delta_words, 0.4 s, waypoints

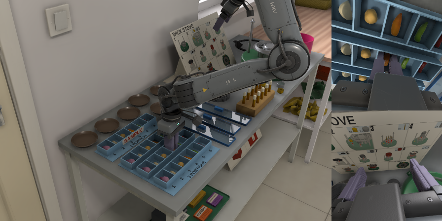R 253 483 1504, -34 87 35, 53 -12 84, 94. L 18 716 897, 0 100 0, 54 0 84, 15. Base. Camera 739, 0 53 84, 100 0 0

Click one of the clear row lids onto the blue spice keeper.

R right 0 L right 1 up 2 away 1 B500500500
